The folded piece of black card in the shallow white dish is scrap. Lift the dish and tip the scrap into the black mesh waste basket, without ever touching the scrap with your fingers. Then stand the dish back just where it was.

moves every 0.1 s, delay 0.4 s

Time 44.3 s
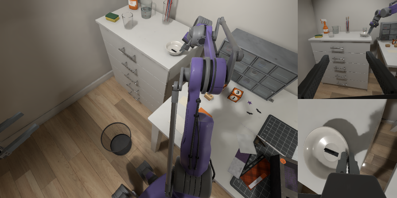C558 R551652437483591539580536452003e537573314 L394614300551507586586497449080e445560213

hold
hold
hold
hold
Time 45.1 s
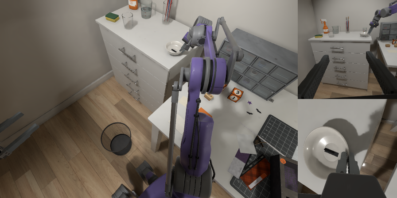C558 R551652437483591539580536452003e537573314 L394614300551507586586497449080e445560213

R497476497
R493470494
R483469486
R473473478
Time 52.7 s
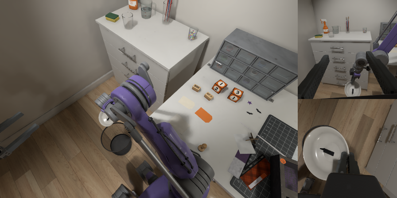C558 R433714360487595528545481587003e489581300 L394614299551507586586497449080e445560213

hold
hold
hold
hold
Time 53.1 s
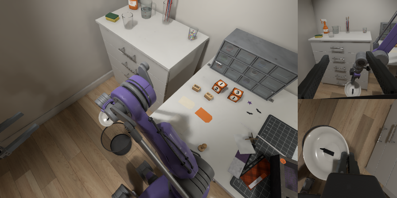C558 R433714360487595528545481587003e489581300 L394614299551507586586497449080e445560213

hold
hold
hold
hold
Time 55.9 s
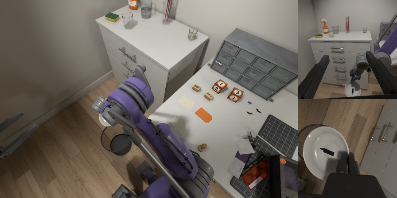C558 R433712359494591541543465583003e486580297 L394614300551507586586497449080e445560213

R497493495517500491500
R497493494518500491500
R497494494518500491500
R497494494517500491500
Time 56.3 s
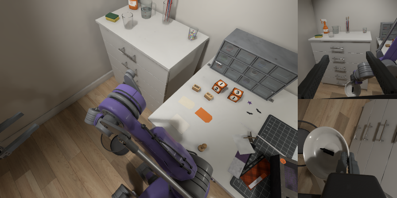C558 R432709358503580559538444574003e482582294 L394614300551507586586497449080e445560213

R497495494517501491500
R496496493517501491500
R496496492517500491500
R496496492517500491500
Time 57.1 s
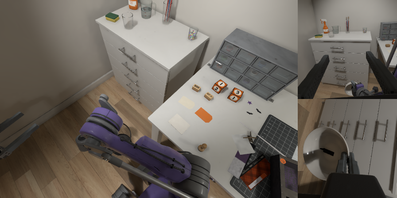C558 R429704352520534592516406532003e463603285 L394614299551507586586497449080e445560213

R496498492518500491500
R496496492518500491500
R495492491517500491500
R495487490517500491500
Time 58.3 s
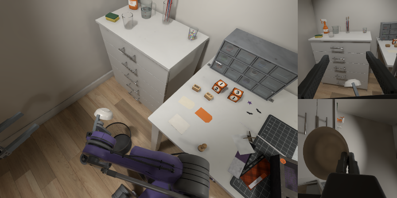C558 R423689341518455587479412458003e453636281 L394614299551507586586497449080e445560213

R499494499
hold
R500499500501500499500
hold
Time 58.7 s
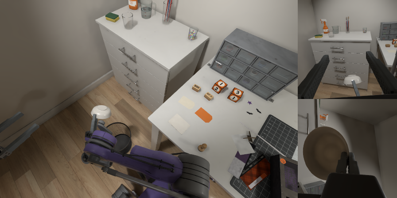C558 R422682338514442580473420447003e453637283 L394614299551507586586497449080e445560213

hold
hold
hold
hold
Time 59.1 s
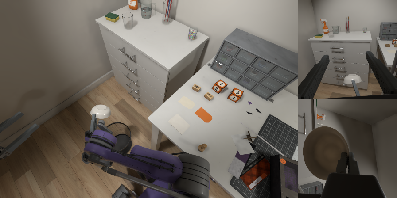C558 R422682338514441580472421446003e454637283 L394614300551507586586497449080e445560213

hold
hold
hold
hold
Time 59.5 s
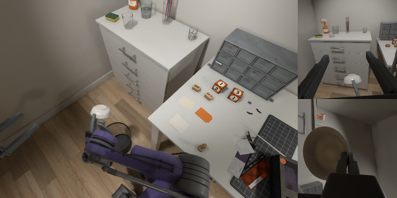C558 R422682338514441580472421446003e454637283 L394614300551507586586497449080e445560213

hold
hold
hold
hold
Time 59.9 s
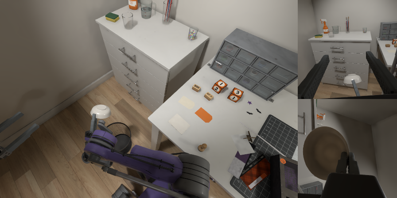C558 R422682338514441580472420446003e454637283 L394614300551507586586497449080e445560213

hold
hold
hold
hold
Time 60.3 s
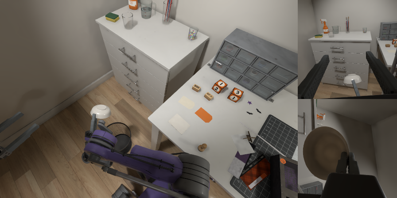C558 R422682338514441580472420446003e454637283 L394614300551507586586497449080e445560213

hold
hold
hold
hold
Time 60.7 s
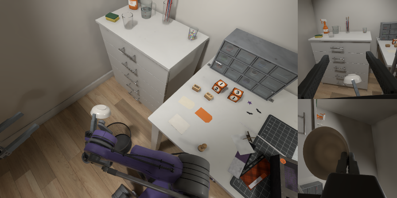C558 R422682338514441580472420446003e454637283 L394614300551507586586497449080e445560213

hold
hold
hold
hold
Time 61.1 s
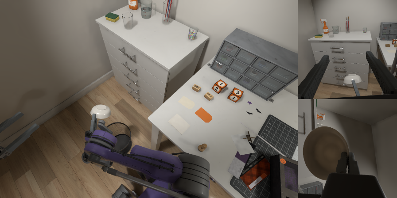C558 R422682338514441580472420446003e454637283 L394614300551507586586497449080e445560213

hold
hold
hold
hold
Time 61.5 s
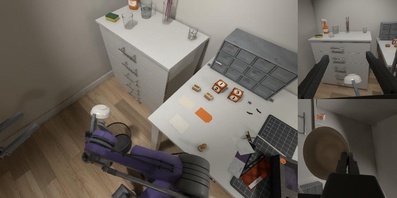C558 R422682338514441580472420446003e454637283 L394614300551507586586497449080e445560213

hold
hold
hold
hold
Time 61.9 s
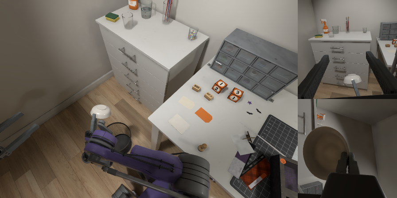C558 R422682338514441580472420446003e454637283 L394614300551507586586497449080e445560213

hold
hold
hold
hold
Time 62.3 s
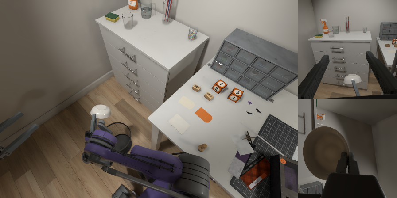C558 R422682338514441580472420446003e454637283 L394614300551507586586497449080e445560213

hold
hold
hold
hold
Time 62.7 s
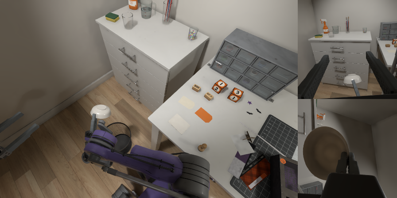C558 R422682338514441580472420446003e454637283 L394614300551507586586497449080e445560213

hold
hold
hold
hold
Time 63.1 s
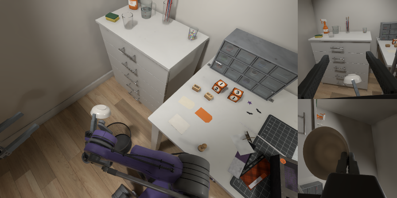C558 R422682338514441580472420446003e454637283 L394614300551507586586497449080e445560213

hold
hold
hold
hold
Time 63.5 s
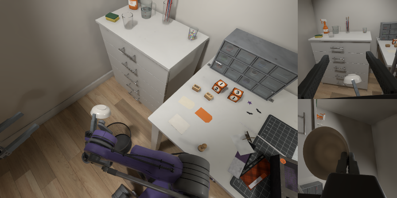C558 R422682338514441580472420446003e454637283 L394614300551507586586497449080e445560213

hold
hold
hold
hold
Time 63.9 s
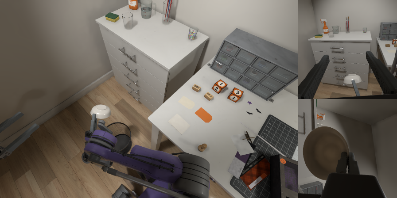C558 R422682338514441580472420446003e454637283 L394614300551507586586497449080e445560213

hold
hold
hold
hold
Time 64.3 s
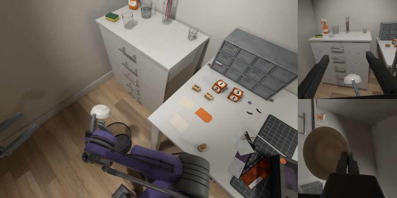C558 R422682338514441580472420446003e454637283 L394614300551507586586497449080e445560213

hold
hold
hold
R501499501498500502500
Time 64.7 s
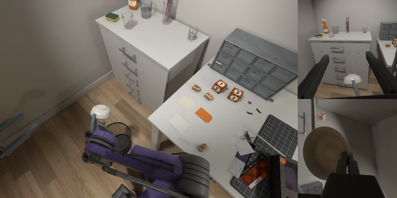C558 R422682338514441580472420446003e454637283 L394614300551507586586497449080e445560213

R502498502495500503500
R503496504491500504500
R504495506488500506500
R507493509486500508500
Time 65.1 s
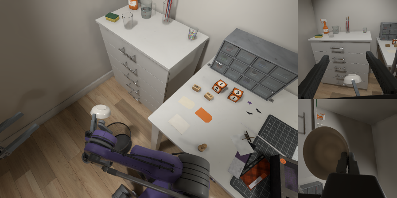C558 R422682338514442580473420447003e454636283 L394614300551507586586497449080e445560213

R509492511484500509500
R512491514483500509500
R514490516483500509500
R516489519483500509500
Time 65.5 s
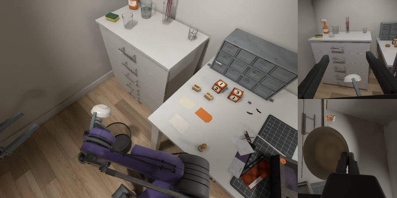C558 R423680340518455588479411459003e454629281 L394614300551507586586497449080e445560213

R518489520483500509500
R521488521483500509500
R522487523483500509500
R524486525483500509500
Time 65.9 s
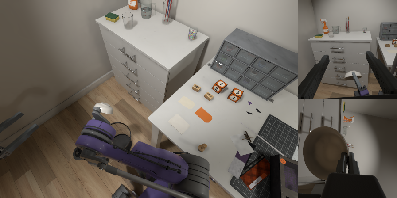C558 R429676348522485596493401486003e460605282 L394614300551507586586497449080e445560213

R525486526483500508500
R526486526483500508500
R526486526483500509500
R526486525484499510500
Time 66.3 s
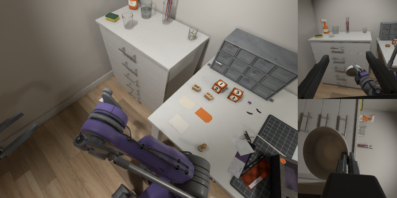C558 R437671356523510597505400509003e470589284 L394614299551507586586497449080e445560213

R526487524484499511500
R527487523486500512500
R526488522488502514500
R525489519490503515500
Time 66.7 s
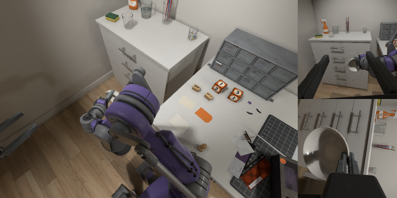C558 R449665369519540590519409537003e495567284 L394614299551507586586497449080e445560213

R525490518491503516500
R524490517491504517500
R524491516491505516500
R524491516491506516500
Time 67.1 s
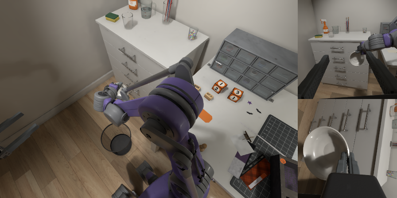C558 R459661377512558581535422551003e509560280 L394614299551507586586497449080e445560213

R523492516491507516500
R523492515491507515500
R522493514491507515500
R522493514491508515500
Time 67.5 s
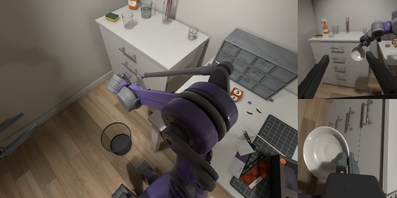C558 R471656385500572570558443559003e521555274 L394614299551507586586497449080e445560213

R522493513490509514500
R521493512490509514500
R521493512490509514500
R521493512489510513500
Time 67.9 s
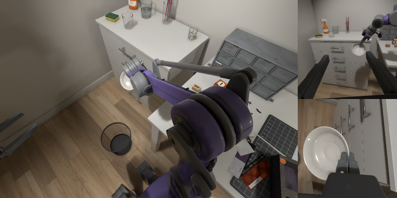C558 R479654391491579561573463558003e523555272 L394614299551507586586497449080e445560213

R520493511488510512500
R519493511488511512500
R519493510489511511500
R520493510489511511500
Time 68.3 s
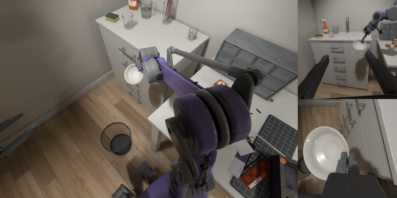C558 R488651396481584550585488551003e523555274 L394614299551507586586497449080e445560213

R520493510488511510500
R521492510488512510500
R521490511489514509500
R523488512490515508500
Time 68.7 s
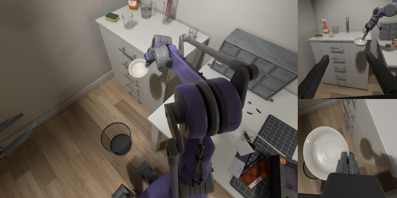C558 R498647401473589538593514535003e523557281 L394614299551507586586497449080e445560213

R525488513491516507500
R527487514493517505500
R529486516495518503500
R530486517497519502500
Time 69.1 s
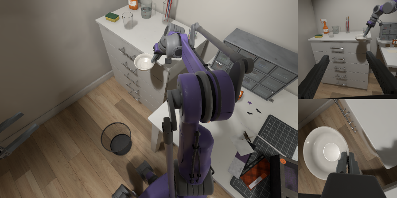C558 R505644405468590529594529516003e524558287 L394614299551507586586497449080e445560213

R531487519499520501500
R532489521500520500500
R535493523501519500500
R539497528501517500500
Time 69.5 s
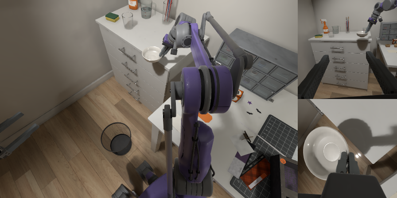C558 R519638413470591529592535485003e527560293 L394614299551507586586497449080e445560213

R543502532500515500500
R541509533500510500500
R536517530501505500500
R525523521501502500500
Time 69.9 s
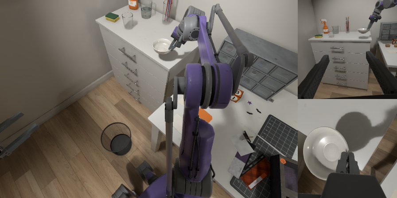C558 R532635421478591536586536463003e529562296 L394614299551507586586497449080e445560213

R515527512
R506525505
R503520502
R501514501
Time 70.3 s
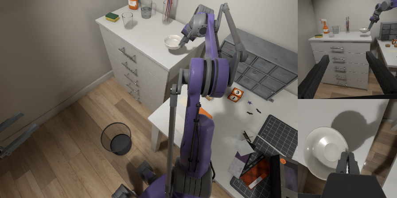C558 R548640435483591538580536452003e535569308 L394614299551507586586497449080e445560213

R500510500
hold
hold
hold
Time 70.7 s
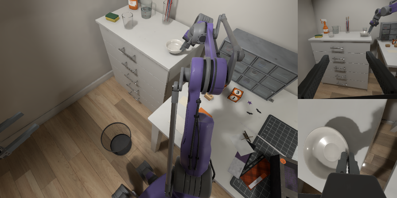C558 R551650437483591539580536452003e537573313 L394614299551507586586497449080e445560213

hold
R500500500
hold
hold
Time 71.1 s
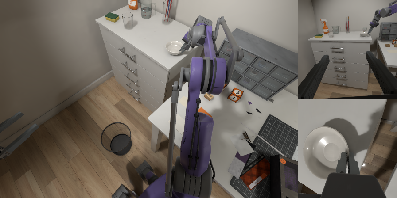C558 R551652437483591539580536452003e537573314 L394614299551507586586497449080e445560213

hold
hold
hold
hold
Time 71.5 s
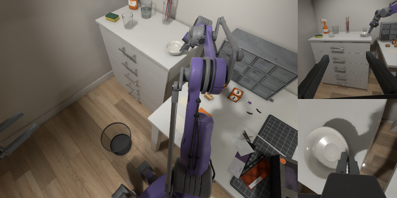C558 R551652437483591539580536452003e537573314 L394614299551507586586497449080e445560213

hold
hold
hold
hold
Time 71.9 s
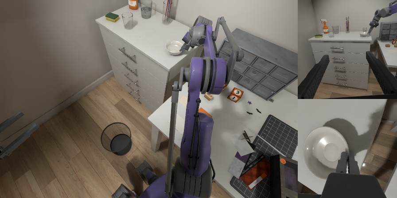C558 R551652437483591539580536452003e537573314 L394614299551507586586497449080e445560213

hold
hold
R500500500500500500528
hold
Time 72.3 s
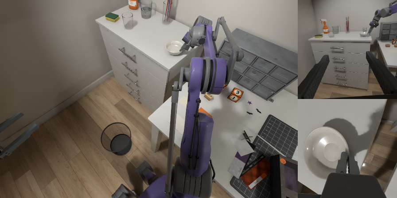C558 R551652437483591539580536452003e537573314 L394614299551507586586497449080e445560213

hold
hold
hold
hold
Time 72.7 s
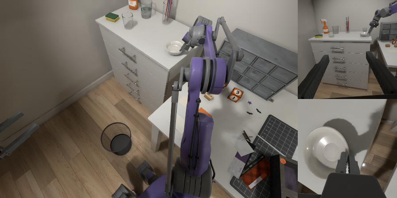C558 R551652437483591539580535452019e537573314 L394614299551507586586497449080e445560213

R500498499
R502492498
R504484495
R507474492
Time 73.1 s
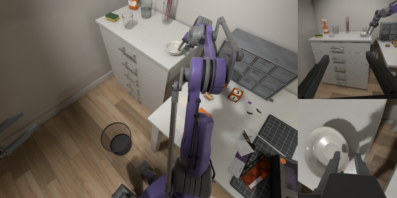C558 R551652437483591539580536452031e537573314 L394614299551507586586497449080e445560213

R509465490500500500540
R511459488500500500540
R511458487500500500540
R509466489500500500532
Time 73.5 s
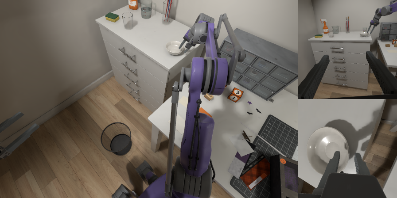C558 R552647435483591539580535452031e537572313 L394614299551507586586497449080e445560213

R506477493
R503488497
hold
R500500500
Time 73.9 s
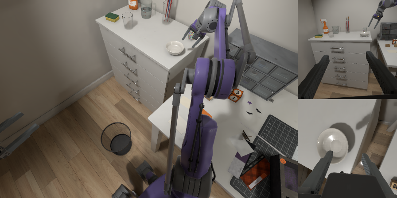C558 R556630431483591538580535452070e538568307 L394614299551507586586497449080e445560213

hold
hold
hold
hold
